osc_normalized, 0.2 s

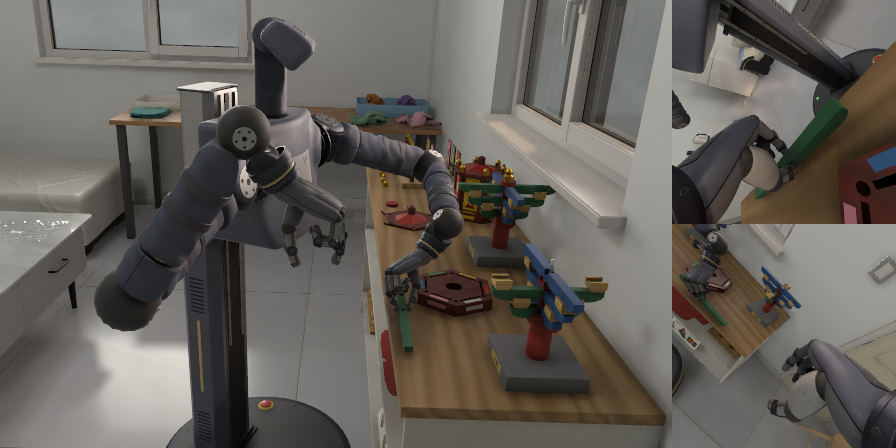R 341 -401 332, 0 0 -100, 82 57 0, 29, tips 15 16 125, 15 77 126, 7 43 74, -10 40 66, -22 39 59. L 361 52 33, 16 -36 -92, 92 39 0, 6, tips 15 -30 124, 16 -57 125, 6 -44 71, -10 -40 63, -21 -39 57. Base. Camera 674 -1157 694, -35 87 -35, 92 38 3

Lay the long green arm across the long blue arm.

[0.000, 0.000, 0.000, 0.000, 0.000, 0.000, 0.39, 0.000, 0.000, 0.000, 0.000, 0.000, 0.000, 0.000, 0.000, 0.000, 0.000, 0.000, 0.000, 0.000, 0.000, 0.000, 0.023, -0.006, 0.227, -0.012, -0.005, 0.159, 1.00, 0.001, -0.008, -0.002, -0.002, 0.009, 0.001, 0.000, -0.001, -0.014, 0.000, 0.000, -0.014, 0.000, -0.006, -0.011, 0.000, 0.000, 0.000]
